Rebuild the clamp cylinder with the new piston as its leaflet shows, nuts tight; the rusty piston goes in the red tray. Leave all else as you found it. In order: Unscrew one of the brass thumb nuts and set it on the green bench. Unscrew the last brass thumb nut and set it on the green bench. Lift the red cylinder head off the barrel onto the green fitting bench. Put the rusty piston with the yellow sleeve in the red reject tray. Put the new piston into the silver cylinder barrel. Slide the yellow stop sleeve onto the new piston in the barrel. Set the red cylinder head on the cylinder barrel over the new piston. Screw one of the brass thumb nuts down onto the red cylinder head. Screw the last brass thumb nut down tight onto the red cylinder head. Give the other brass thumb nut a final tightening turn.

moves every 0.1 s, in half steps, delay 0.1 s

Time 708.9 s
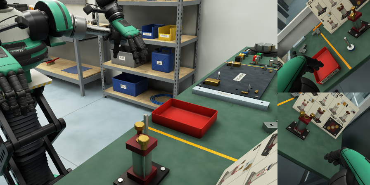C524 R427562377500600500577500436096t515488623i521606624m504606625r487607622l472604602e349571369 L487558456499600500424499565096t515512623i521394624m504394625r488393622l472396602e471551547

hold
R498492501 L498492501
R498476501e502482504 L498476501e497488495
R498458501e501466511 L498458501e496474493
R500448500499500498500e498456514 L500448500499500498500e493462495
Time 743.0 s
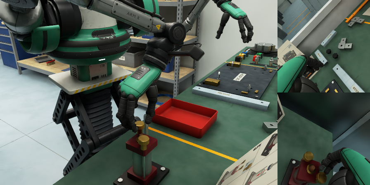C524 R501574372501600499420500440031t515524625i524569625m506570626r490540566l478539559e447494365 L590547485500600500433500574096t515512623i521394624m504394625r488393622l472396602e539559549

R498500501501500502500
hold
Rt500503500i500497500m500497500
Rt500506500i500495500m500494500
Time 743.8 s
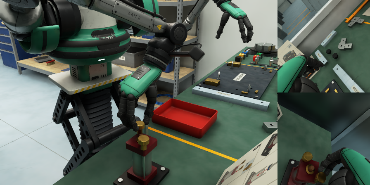C524 R500574372500600500420500440020t515530625i524565626m506565626r490540566l478539559e447494365 L590547485500600500433500574096t515512623i521394624m504394625r488393622l472396602e539559549

R500500500500494500500t501507498i499496499m500496498r500500499l501500499
R500500500500486500500t501511496i499493498m500494497r500500497l501500497
R500498500500474500500t501512496m500494497
R500498500500440500500r500500497l501501497e477480498
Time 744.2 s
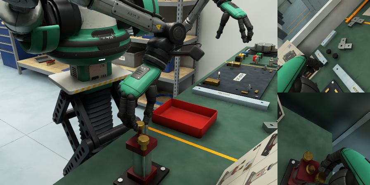C524 R500574372500600500423500437018t515531624i524564626m506564625r490540565l479539558e447493365 L590547485500600500433500574096t515512623i521394624m504394625r488393622l472396602e539559549

R500498500500406500500r500500497
R500498500499386498500l501501498e433474487
R502498499499380498500r500500497l500500498
R501496497499380498500e402490482
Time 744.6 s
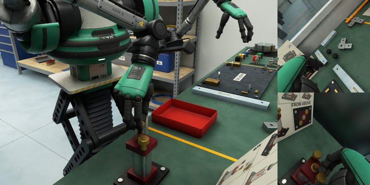C524 R500575372500600500469500405017t515531624i524564625m506564625r490540561l479540555e439490363 L590547485500600500433500574096t515512623i521394624m504394625r488393622l472396602e539559549

R502496499500380500500t501511497r500501497l500500498e383514476
R502498499499380498500e368548472
R502498499499382498500e363570477
R501496497499388498500i499496499m500495499r500501498l500501499
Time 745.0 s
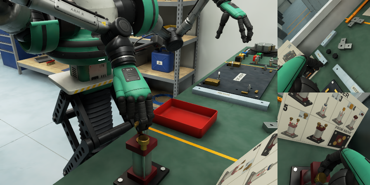C524 R500575372499600501550501413017t514530624i524563625m506563625r490541558l479540553e417493359 L589547485500600500433500574096t515512623i521394624m504394625r488393622l472396602e539560549

R501498497499394498500
R502498499499404498500
R502498499499414498500r499501499l500501499e463510507
R502498499500420500500e483510502
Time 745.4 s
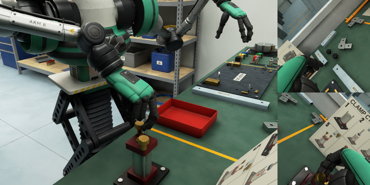C524 R500574372499600500595501470018t515530624i524563625m506563625r490542557l478541552e397502358 L589547485500600500433500574096t515512623i521394624m504394625r488393622l472396602e539560549

R502498499500422500500e495534494
R501498497502422499500e501552488
R501498497502420499500e514558484
R502498499503410501500
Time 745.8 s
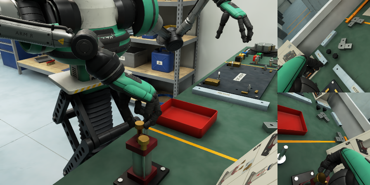C524 R500574372500600499597501524018t517530624i524563625m506563625r489542556l478542551e395508358 L590547485500600500433500574096t515512623i521394624m504394625r488393622l472396602e539559549

R502498499501394502500t497511497i499494498r500501500
R503498501501384502500
R503498501503380501500
R501498502504378503500e610510492
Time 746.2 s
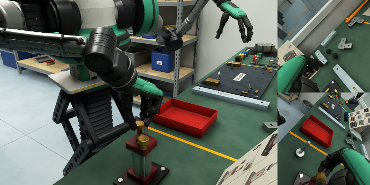C524 R500574371500600498559501581017t517532624i524565625m506563626r490543556l478542551e406515354 L590547485500600500433500574096t515512623i521394624m504394625r488393622l472396602e539559549

R501498502502378504500
R502498504499378503500e612494509
R500498504499378503500e606488516
R499498503499378503500e596484522
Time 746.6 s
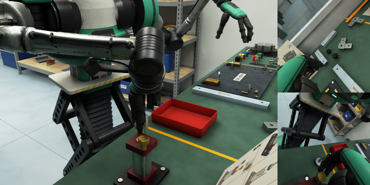C524 R500574371501600499480501598017t516532624i524564625m506564626r490543556l478542551e426516354 L590547485500600500433500574096t515512623i521394624m504394625r488393622l472396602e539559549

R499498503500378504500e581484524
R499498503499380503500e569468526
R499498503498380501500e553458525
R499498503498404501500e535456521
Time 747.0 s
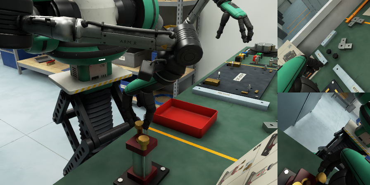C524 R500574371501600500414501550017t514531624i524563625m506564626r490543556l478542551e442512358 L590547485500600500433500574096t515512623i521394624m504394625r488393622l472396602e539559549

R498498501499450503500
R498498501
hold
R498498501500500500500
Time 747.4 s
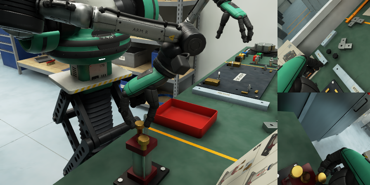C524 R500574371500600500400500510018t514530624i524563625m506563626r490543556l478542551e447507360 L590547485500600500433500574096t515512623i521394624m504394625r488393622l472396602e539559549

Rt499509497i499497499m501496498
R498498501500504500500t500503500i500499500m500499500
R498498501500510500500t500499500i500501500m500501500
R498498501500522500500t500499500i500501500
R500498500500536500500t500499500i500502500m500502500e494500496
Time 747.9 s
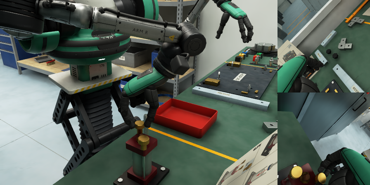C524 R500574372500600500401500513020t514529625i524564625m506564626r490543556l478542551e447507360 L590547485500600500433500574096t515512623i521394624m504394625r488393622l472396602e539559549

R500498500500568500500t500498500i500503500m500503500
R500498500500598500500t500495500i500505500m500506500r500499501l500499501e463506485
R499500498502616499500t501496500m500504500r500500503
R499498498502620499500r500499504l501498505e430504477
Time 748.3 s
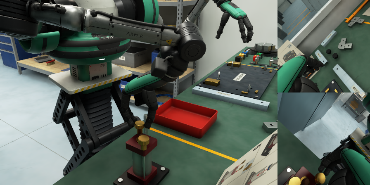C524 R500574372500600500415500553026t514526625i524567625m506568626r490543556l478542551e443508359 L590547485500600500433500574096t515512623i521394624m504394625r488393622l472396602e539559549

R499498498502620499500l501499503
R499498498500620500500r500497504l501499505e405498480
R498498501502620499500r500498504l500499504
R498498501502620499500r500499505l500499504e391490496
